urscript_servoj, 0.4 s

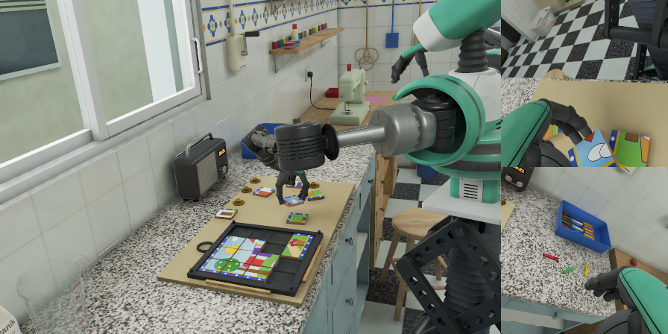R joints 92 99 -44 144 -80 91 -134, 296 -280 332, 0 -1 -100, 100 0 0, 96, tips 15 -12 123, 21 106 124, 4 106 125, -13 107 122, -28 104 102. L joints 93 61 -103 97 123 -71 -86, 420 217 71, 3 5 -100, 37 93 5, 51, tips 15 -14 124, 24 -80 125, 7 -80 126, -10 -41 58, -22 -41 52. Torso joints 317. Base. Camera -341 1153 638, 66 -67 -36, -73 -68 -8
servoj([1.6117, 1.7358, -0.7660, 2.5073, -1.3923, 1.5814, -2.3305]) # right
rq_move(0) # right
set_thumb([0.015, -0.012, 0.123]) # right
set_index([0.021, 0.106, 0.124]) # right
set_middle([0.004, 0.106, 0.125]) # right
set_ring([-0.013, 0.107, 0.122]) # right
set_little([-0.028, 0.104, 0.102]) # right
servoj([1.6308, 1.0715, -1.7988, 1.6977, 2.1503, -1.2416, -1.5002]) # left
rq_move(119) # left
set_thumb([0.015, -0.014, 0.124]) # left
set_index([0.024, -0.080, 0.125]) # left
set_middle([0.007, -0.080, 0.126]) # left
set_ring([-0.010, -0.041, 0.058]) # left
set_little([-0.022, -0.041, 0.052]) # left
set_torso([0.317])
set_base([0.000, 0.000, 0.0000])

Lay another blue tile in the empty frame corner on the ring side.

servoj([1.6105, 1.7375, -0.7678, 2.5080, -1.3936, 1.5793, -2.3313]) # right
servoj([1.6177, 0.9605, -1.8007, 1.2722, 2.0746, -1.6947, -2.2478]) # left
rq_move(157) # left
set_thumb([0.016, -0.021, 0.123]) # left
set_index([0.024, -0.077, 0.125]) # left
set_middle([0.006, -0.075, 0.125]) # left
set_ring([-0.010, -0.042, 0.058]) # left
set_little([-0.021, -0.041, 0.053]) # left
set_base([0.000, 0.000, -0.0005])
